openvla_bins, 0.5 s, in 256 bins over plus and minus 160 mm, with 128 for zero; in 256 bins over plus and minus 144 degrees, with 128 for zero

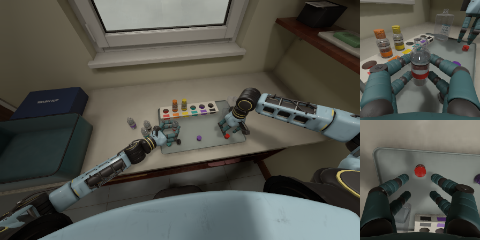R 250 48 623, 0 56 83, -97 20 -13, 38, tips 19 -27 131, 19 27 131, -19 27 131, -19 -26 131. L -27 37 613, 71 -44 55, 69 60 -41, 25, tips 18 21 130, 19 -20 130, -19 -21 130, -19 22 130. Base. Head -8 56. Camera 603, 0 -56 -83

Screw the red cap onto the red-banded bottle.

128 137 141 128 128 128 86 128 128 128 128 128 128 128 128 128 128 128 128 128 128 128 128 128 128 24 128 128 128 128 128 128 128 128 128 128 128 128 128 128 128 128 128
